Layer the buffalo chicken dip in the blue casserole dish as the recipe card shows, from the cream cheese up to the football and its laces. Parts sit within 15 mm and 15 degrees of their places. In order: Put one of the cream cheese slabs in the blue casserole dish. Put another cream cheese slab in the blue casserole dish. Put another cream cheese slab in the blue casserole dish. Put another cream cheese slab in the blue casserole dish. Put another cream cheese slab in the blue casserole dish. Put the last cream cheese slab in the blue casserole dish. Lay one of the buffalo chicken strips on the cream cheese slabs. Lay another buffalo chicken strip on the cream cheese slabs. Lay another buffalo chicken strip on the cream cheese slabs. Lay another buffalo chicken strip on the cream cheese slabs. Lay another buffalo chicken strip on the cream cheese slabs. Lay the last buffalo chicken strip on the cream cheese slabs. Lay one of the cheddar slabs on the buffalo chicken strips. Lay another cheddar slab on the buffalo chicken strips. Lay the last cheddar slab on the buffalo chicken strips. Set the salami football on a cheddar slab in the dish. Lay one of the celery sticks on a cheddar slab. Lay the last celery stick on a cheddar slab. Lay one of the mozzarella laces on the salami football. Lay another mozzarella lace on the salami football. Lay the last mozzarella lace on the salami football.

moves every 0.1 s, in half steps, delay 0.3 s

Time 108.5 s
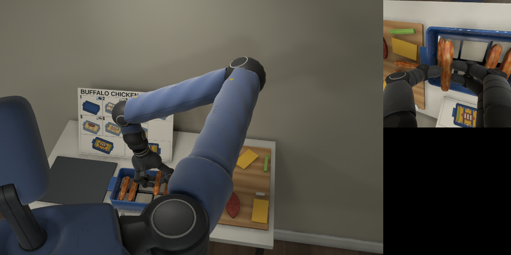C544 R463808494524597496404524513019t500477658i515519660m485518659e536676486

hold
hold
R499512498e487494505
R499528498e477488509
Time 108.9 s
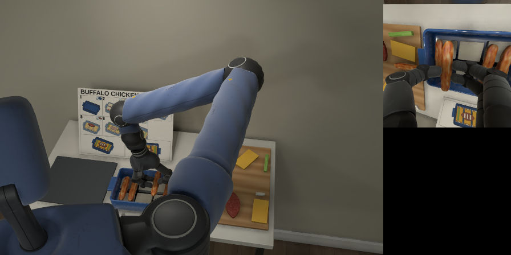C544 R462808494523597496404524515019t500477658i515519660m485518659e535676486

R496540499502500499500
R496544499
R498536500
R500524498t500507496i500495498m500495498
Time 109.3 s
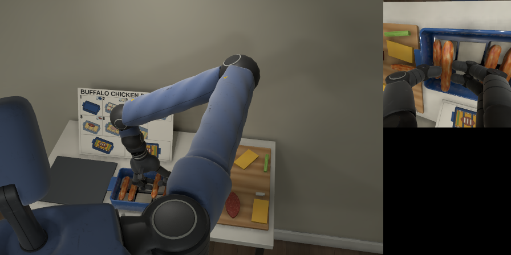C544 R462813494524597496404524515019t500477658i515519660m485518659e532674487

Rt500502499i500498500m500498500
Rt500499500i500501500m500501500
R497494497t500498500i500502500m500502500
Rt500497499i500503499m500503499
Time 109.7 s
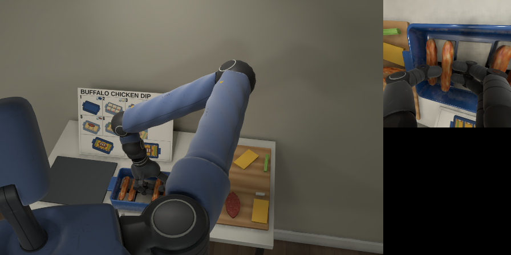C544 R462821494525597496404525515019t500477658i515519660m485518659e530680488

Ri500503499m500503499
Rt500499500i500503500m500503500
R499494498
R497482497e500490500
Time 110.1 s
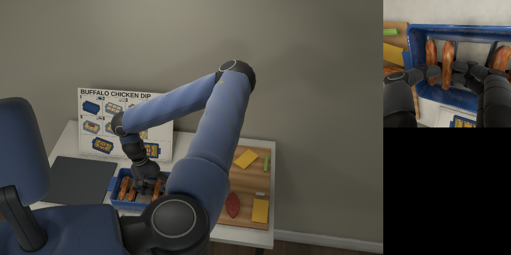C544 R461820494524597497404525515024t500474658i515521660m485521659e530680488

R498468500500498502500e509478498
R510460502501488504500
R526460504501478506500
R535468510500472508500
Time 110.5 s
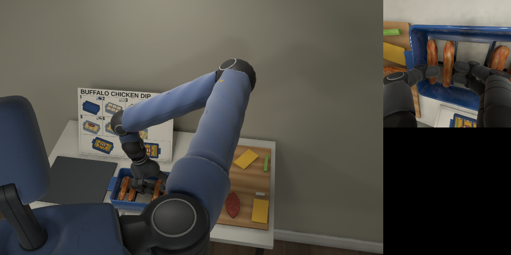C544 R461818494524597497404524515027t500474659i515523660m485523660e530678488

R541484509500468510500t500498500i500504500m500504500
R542492512499466512500
R542494512497464512500t500498500
R542496512497464512500e570494463
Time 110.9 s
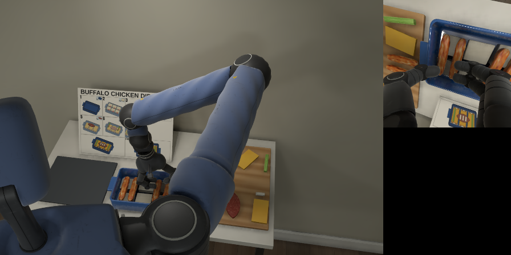C544 R467811496519598501402519497027t500474659i515523660m485523660e540672484

R540498511497466512500
R540496511497466512500
R542498512495466511500
R544498512496466509500
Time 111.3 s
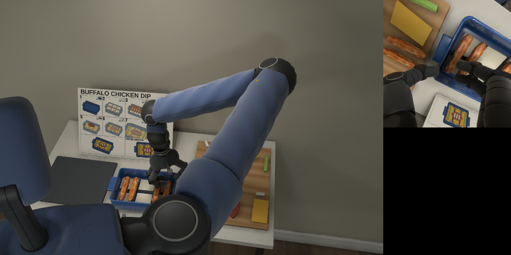C544 R476811499509600503405510470033t500472658i515527660m485527660e556671477

R542500512496464509500
R540500511493464511500e538498470
R540500513492466508500e537496474
R540500513492466508500e535518473
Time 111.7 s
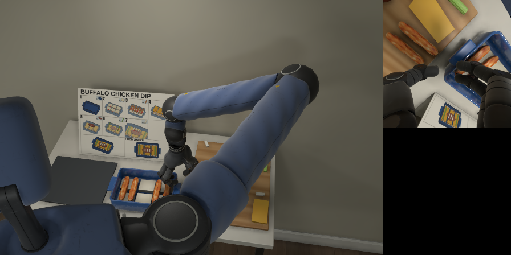C544 R486811502501600501416501446033t500472658i515527660m485527660e569670468

R540500513492466508500e530522476
R542504512492466506500e520516484
R540500513492464506500e510502494
R540502513490464506500
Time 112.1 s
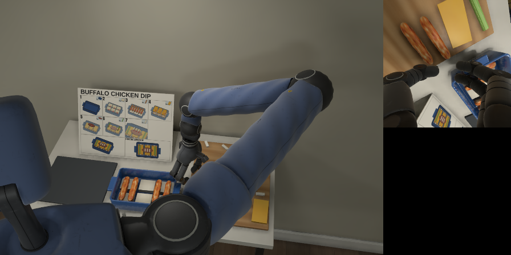C544 R495812505494600494434492426033t500472658i515527660m485527660e577671462

R540500515491466504500
R540502513489466504500
R539502511489466504500
R535500510491470502500
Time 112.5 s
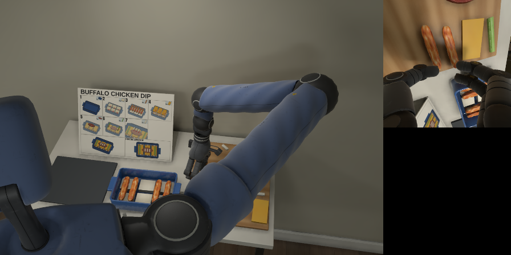C544 R504813509492599485457483411033t500472658i515527660m485527660e580672459

R526498510494476501500
R514498503496488499500
hold
hold
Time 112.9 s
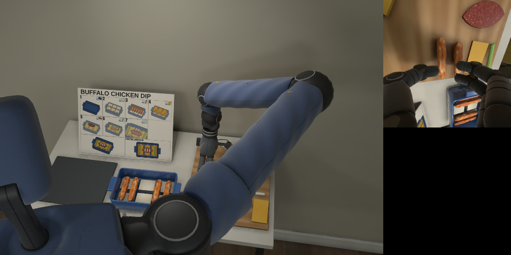C544 R513814512493597476480475405033t500472658i515527660m485527660e578671462

hold
R498510500500498498500
R498526500
R496538499e490540508
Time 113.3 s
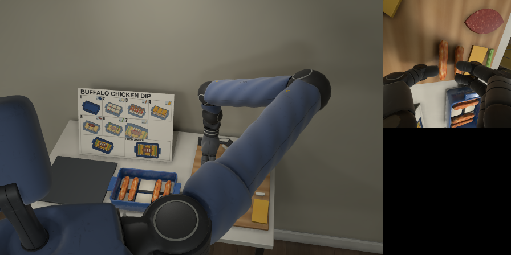C544 R514814512495597475483474405033t500472658i515527660m485527660e576671463

R497542497t500506500i500496500m500496500e492546506
R499536496i500495500e490532508
R499520498t500506500m500495500
R499508496i500495500m500495500
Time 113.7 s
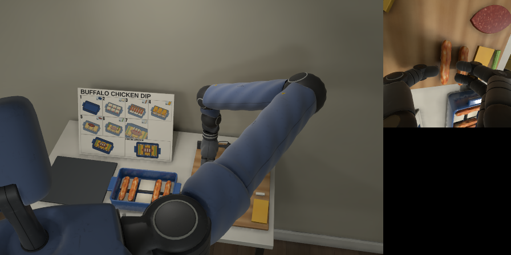C544 R514819512496597474484474405033t500472658i515527660m485527660e574675464

Ri500499500m500496500
Rt500502500i500501500m500500501
Rt500499500i500499500m500499500
Rt500500498i500497499m500498499
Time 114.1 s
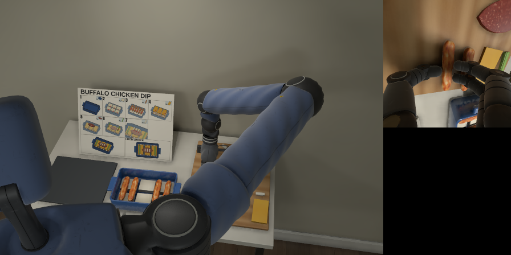C544 R514825512496597475484474405022t500478658i515522660m485522660e573679465

Rt500500499
R499496498t500501499
R499494498m500498500
R499490498i500498500
R497480497500502500500
R489460495500506500500t500502500i500498500
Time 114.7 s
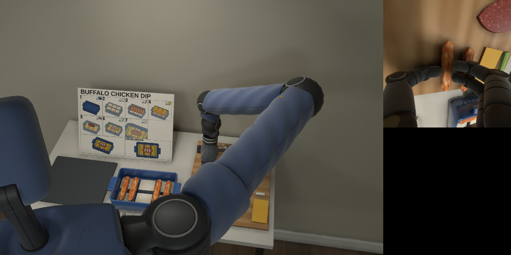C544 R514825512496597475484474405021t500478658i515521659m485521659e573679465

R479444493502514499500t500502500i500498500m500498500
R463446489502524499500t500503500i500498500m500497500
R450456484502532499500t500502501i500498501m500498501
R444468483502536499500t500503501i500496501m500496501e504498499
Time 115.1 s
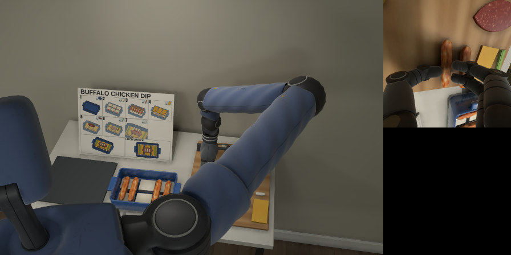C544 R513821512495597475482474405018t500479657i515519659m485519659e575677464

R442476485502536499500t500503501i500496501m500496501e500502498
R446482485502532500500t500504500i500495500m500495500e500504502
R470492489502518500500t500504500i500495500m500495500e500502498
R491496496t500504500i500495500m500495500e500504500
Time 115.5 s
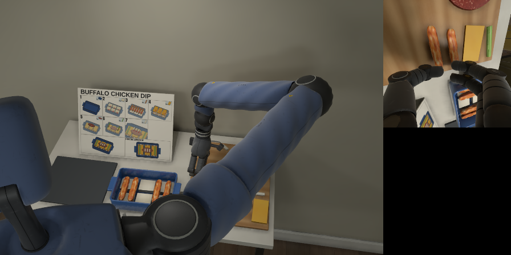C544 R503812510491597479460477411013t500482658i515517660m485517660e578675461

Rt500504500i500495500m500495500e500504500
Rt500504500i500495500m500495500
Rt500504500i500497500m500497500
Rt500500499i500499499m500499499
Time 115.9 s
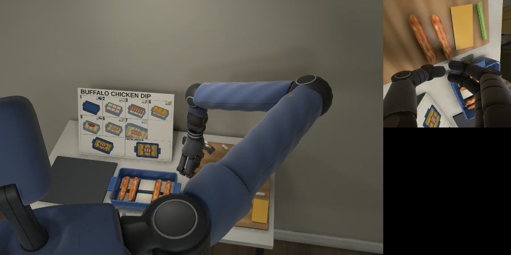C544 R496810508489598482447479418004t500486658i515512660m485512660e578675461

R504494499500496500500i500501499m500501499
R514486501500490500500t500492500i500508500m500508500
R528484504498482501500t500485501i500516501m500516501
R545492508498472501500t500484502i500518501m500518501
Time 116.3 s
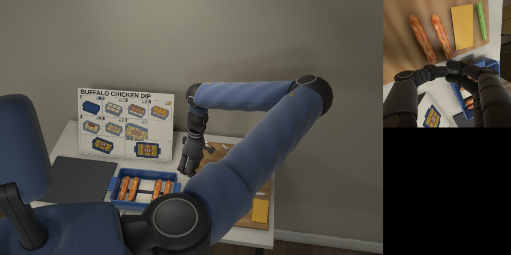C544 R496810508488598482447478418000t500490658i515507660m485507660e578675461

R555504511496464501500t500488501i500514500m500514500
R559512510496462501500t500494500
R549518509496466499500
R532522505499476498500e480502514
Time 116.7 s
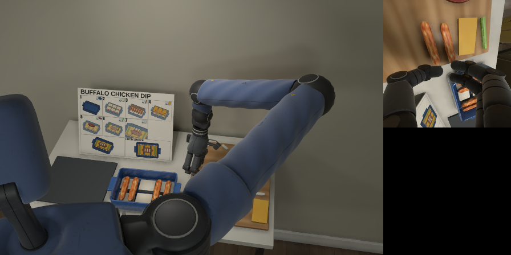C544 R503808510490597479460477411020t500477659i515520660m485519660e579673460

R514520501500488498500e484502515
R504508499e492504508
Re497508503
R499498496500500500500
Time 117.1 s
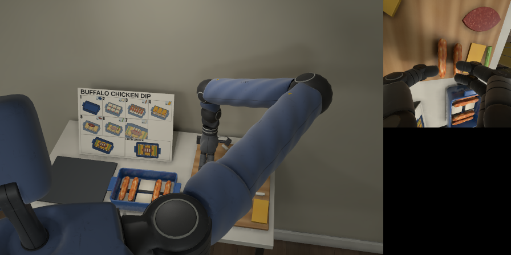C544 R514813512495597474482474405033t500471659i515527660m485527660e577673462

hold
hold
R499510498
R497524497
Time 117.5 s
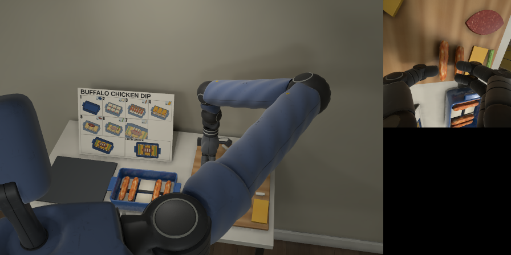C544 R514814512496597475484474405034t500471659i515527660m485527660e577674462

R495538497
R494544499t500506500i500496500m500496500
R497536497t500507500i500495500m500495500
R499520498m500495500
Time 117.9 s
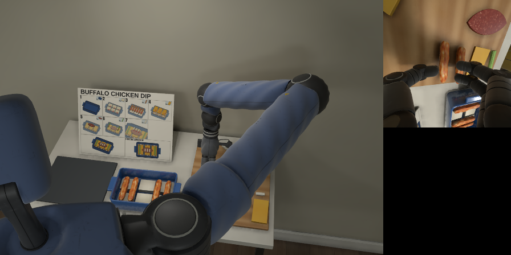C544 R514817512496597474484474405034t500471659i515527660m485527660e576675463

R499506496i500495500m500495500e495506503
R499504494t500502500i500495500m500499500e492504506
Rt500502500i500501500m500501500e493504504
Rt500499499i500499500m500499500
